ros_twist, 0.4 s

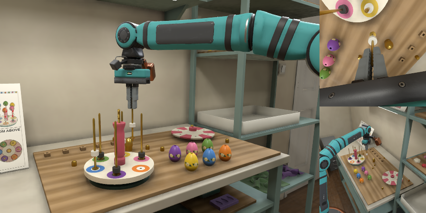R 526 500 199, 0 1 -100, 50 87 0, 5. Base. Camera -261 583 318, 96 -22 -16, -22 -98 1

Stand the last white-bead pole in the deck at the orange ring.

twist: {linear: {x: -0.236, y: -0.061, z: 0.038}, angular: {x: -0.01, y: -0.01, z: -0.02}}
gripper: {position: 0.000}
cmd_vel: {linear: {x: 0.000, y: 0.000}, angular: {z: 0.000}}
